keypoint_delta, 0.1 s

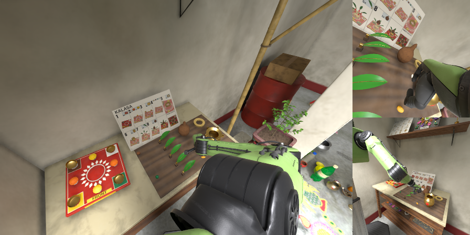R 131 724 472, 17 98 9, -9 -7 99, 12, tips 18 27 106, 18 66 107, 6 44 74, -10 40 66. Base. Head -50 45. Camera 1591, 0 71 71, 100 0 0

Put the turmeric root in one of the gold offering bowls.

R545541489472503485475506485t500500500m500500500r500500500 B500500500
